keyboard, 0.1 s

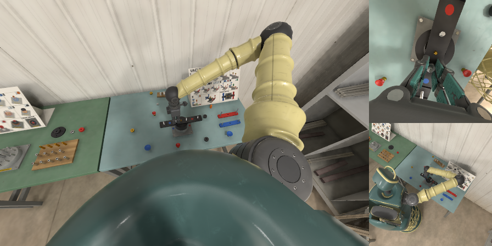R -59 689 478, 0 100 0, 21 0 -98, 18. Base. Head -33 57. Camera 803, 0 84 55, 100 0 0

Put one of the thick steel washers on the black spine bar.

> f1 x18
